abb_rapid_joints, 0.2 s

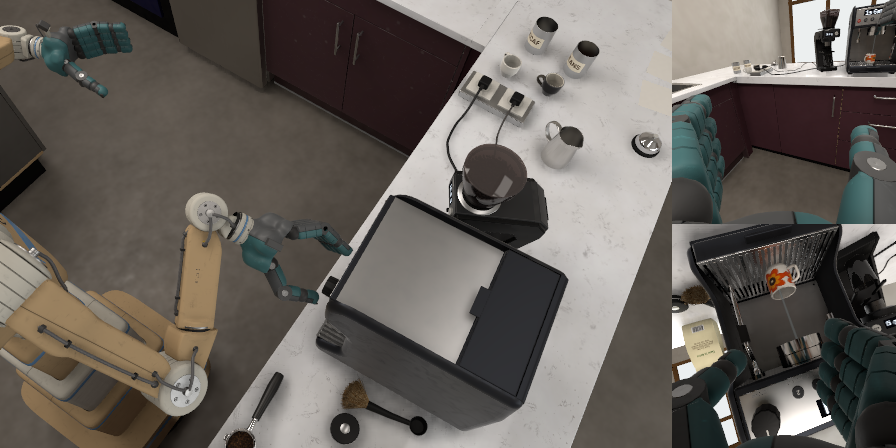R joints 1 38 129 -23 -111 -1, 402 -572 251, 26 -84 -48, 94 10 34, 90, tips 0 -59 180, 43 56 184, 14 56 184, -14 56 184, -43 56 184. L joints 40 31 17 117 -89 -31, 640 280 118, 41 -91 -7, -91 -40 -8, 156, tips 0 97 180, 43 -93 183, 14 -93 183, -14 -93 183, -43 -93 183. Torso joints 691. Camera 33 -752 1273, 42 18 -89, 53 -84 7
T_ROB_R: MoveAbsJ [0.6,38.5,128.9,-22.7,-111.3,-0.6], vmax, fine, tool0;
T_ROB_R: g_MoveTo 89.7;
T_ROB_R: Set_thumb [0.0,-59.3,180.3];
T_ROB_R: Set_index [42.7,56.2,183.8];
T_ROB_R: Set_middle [14.2,56.2,183.8];
T_ROB_R: Set_ring [-14.2,56.2,183.8];
T_ROB_R: Set_little [-42.7,56.2,183.8];
T_ROB_L: MoveAbsJ [39.6,30.7,17.0,117.2,-88.5,-30.7], vmax, fine, tool0;
T_ROB_L: g_MoveTo 156.4;
T_ROB_L: Set_thumb [0.0,96.6,180.2];
T_ROB_L: Set_index [42.7,-93.4,183.4];
T_ROB_L: Set_middle [14.2,-93.4,183.4];
T_ROB_L: Set_ring [-14.2,-93.4,183.4];
T_ROB_L: Set_little [-42.7,-93.4,183.4];
Set_torso [690.7];

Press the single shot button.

T_ROB_R: MoveAbsJ [2.1,29.9,131.4,-30.8,-112.3,-7.2], vmax, fine, tool0;
T_ROB_R: g_MoveTo 90.8;
T_ROB_R: Set_thumb [0.0,-60.5,180.1];
T_ROB_R: Set_index [42.7,56.8,183.8];
T_ROB_R: Set_middle [14.2,56.8,183.8];
T_ROB_R: Set_ring [-14.2,55.8,183.8];
T_ROB_R: Set_little [-42.7,56.2,182.8];
T_ROB_L: MoveAbsJ [39.6,30.7,17.0,117.2,-88.5,-30.8], vmax, fine, tool0;
